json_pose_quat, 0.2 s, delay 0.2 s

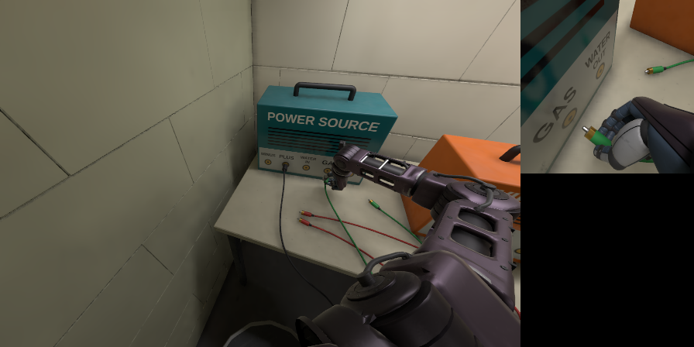R 438 -512 857, 64 15 -75, -51 -65 -56, 10, tips 12 27 104, 19 50 105, 5 50 105, -8 35 47, -18 35 43. Base. Head -28 43. Camera 124 -42 1360, 65 -34 -68, -46 -89 0
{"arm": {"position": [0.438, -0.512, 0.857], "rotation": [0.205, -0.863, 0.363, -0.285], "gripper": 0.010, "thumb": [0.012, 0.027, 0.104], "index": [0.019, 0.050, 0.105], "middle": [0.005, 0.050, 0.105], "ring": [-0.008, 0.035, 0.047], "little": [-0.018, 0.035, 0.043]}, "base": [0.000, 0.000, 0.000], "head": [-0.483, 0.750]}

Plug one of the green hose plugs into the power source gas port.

{"arm": {"position": [0.442, -0.516, 0.854], "rotation": [0.199, -0.858, 0.375, -0.290], "gripper": 0.000, "thumb": [0.016, 0.046, 0.097], "index": [0.018, 0.040, 0.101], "middle": [0.004, 0.041, 0.101]}}
